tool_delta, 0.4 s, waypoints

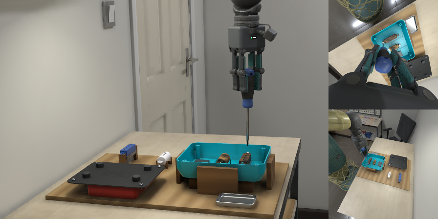R 204 223 1356, 0 100 -1, -88 0 -47, 31. Base. Camera 1339, -1 20 98, 100 4 0

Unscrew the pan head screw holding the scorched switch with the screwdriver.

R501500497500500581469 B500500500
